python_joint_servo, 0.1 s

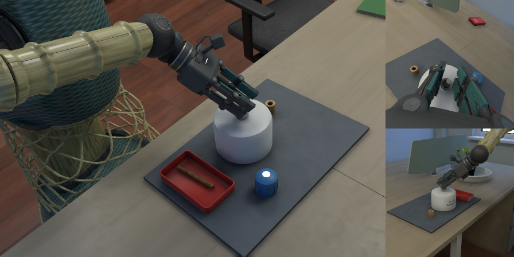R joints 123 38 66 133 55 60 89, 665 2 143, 71 26 -66, 34 -94 0, 28. Torso joints 418. Camera 1057 -590 774, -49 52 -70, 80 58 -12
arm.servo_j([2.149, 0.659, 1.150, 2.318, 0.966, 1.050, 1.561])
arm.gripper.move(0.028)
torso.move(0.418)

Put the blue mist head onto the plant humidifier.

arm.servo_j([2.169, 0.662, 1.156, 2.310, 1.003, 1.042, 1.537])
